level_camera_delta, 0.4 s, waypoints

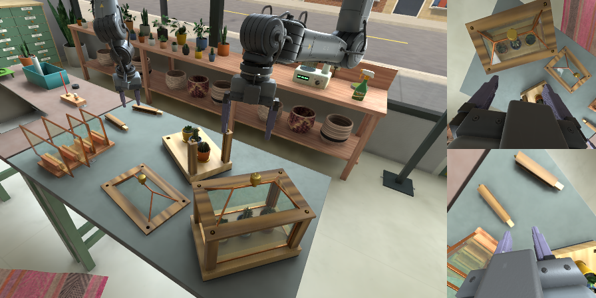R -344 475 883, -6 99 14, 91 0 42, 44. L 79 310 479, -3 99 -16, -99 0 17, 94. Base. Camera 607, 5 61 79, 100 -8 0

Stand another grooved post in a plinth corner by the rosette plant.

R400566540474455481500 L500500500500500500500 B500500500
